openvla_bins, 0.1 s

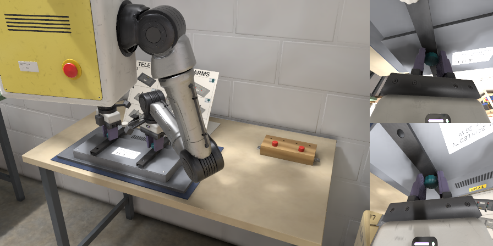R -110 81 1272, 2 89 45, -72 -30 62, 28. L -291 45 1348, 1 89 45, 67 33 -66, 28. Base. Camera 1531, -1 -89 -45

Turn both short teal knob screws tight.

128 128 128 128 147 137 1 128 128 128 128 148 138 1 128 128 128
